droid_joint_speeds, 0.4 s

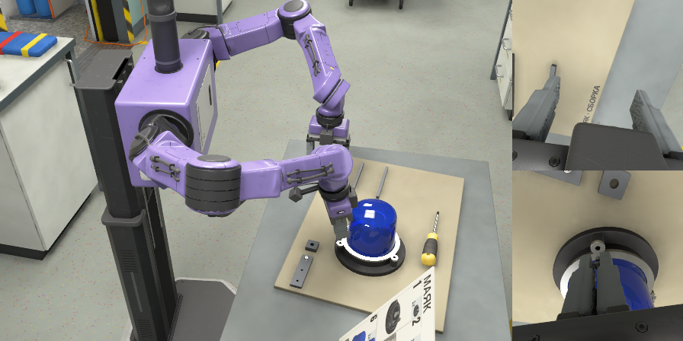R joints 129 53 42 119 76 70 -154, 472 -224 940, 17 4 -98, -21 98 0, 8. L joints 105 20 78 101 -48 -97 8, 440 1 979, 0 0 -100, -98 17 0, 78. Torso joints 752. Base. Camera 388 -1187 1864, -9 79 -61, 100 9 -3

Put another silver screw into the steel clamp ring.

[-0.01, -0.01, 0.00, -0.01, 0.00, -0.01, 0.01, 1.00, 0.00, 0.00, 0.00, 0.00, 0.00, 0.00, 0.00, 0.17, 0.000, 0.000, 0.000, 0.000]
